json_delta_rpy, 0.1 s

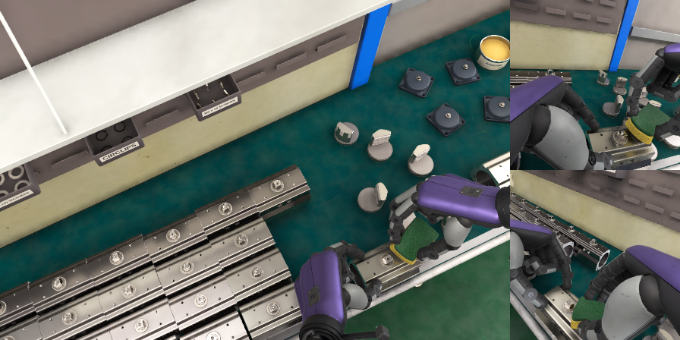R 558 -264 156, -8 38 -92, 96 28 4, 43, tips 26 44 219, 42 112 220, 11 114 220, -17 71 113, -38 69 102. L 560 -144 113, -7 -71 -70, -100 8 1, 33, tips 27 -40 218, 27 -121 220, 11 -77 116, -18 -73 103, -38 -71 94. Camera 420 196 1322, 38 -18 -91, -50 -87 -3

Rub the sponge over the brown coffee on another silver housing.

{"right": {"position": {"x": -0.1, "y": -0.2, "z": -4.2}, "grip": 0.16}, "left": {"grip": 0.10}}
